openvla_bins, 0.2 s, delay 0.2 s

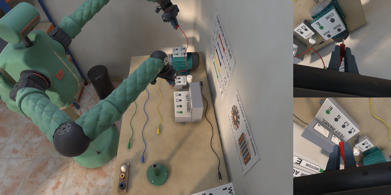R 140 -79 1035, 40 46 79, -76 -31 57, 11. L 195 -474 1240, 47 58 66, 65 -74 19, 11. Base. Camera 1842, -13 -61 -78

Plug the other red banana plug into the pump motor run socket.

142 136 166 161 148 127 0 142 148 150 94 132 103 0 128 128 128
